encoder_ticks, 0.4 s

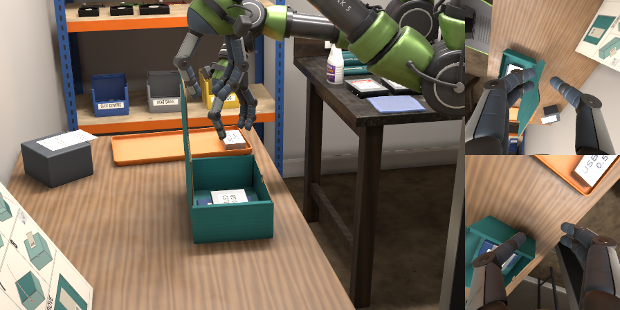R joints 6 -13 110 31 -74 128, 417 -203 108, -5 0 -100, -71 -70 3, 55, tips 0 -36 145, 12 37 146, -12 36 146. L joints -16 -1 132 -25 -89 -151, 481 163 309, 14 0 -99, 92 37 13, 24, tips 0 21 146, 12 -20 147, -12 -20 147. Torso joints 780. Base. Camera 513 1135 596, -6 -92 -38, -100 8 -2
2119,1901,3302,2401,1201,3502,55,0,-36,145,12,37,146,-12,36,146,1871,2035,3549,1765,1036,333,24,0,21,146,12,-20,147,-12,-20,147,780,0,0,2048

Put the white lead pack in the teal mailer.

2311,1890,3278,2330,1316,3615,60,0,-39,145,12,38,146,-12,38,146,1870,2035,3549,1765,1035,333,24,0,21,145,12,-20,147,-12,-20,147,780,0,0,2048
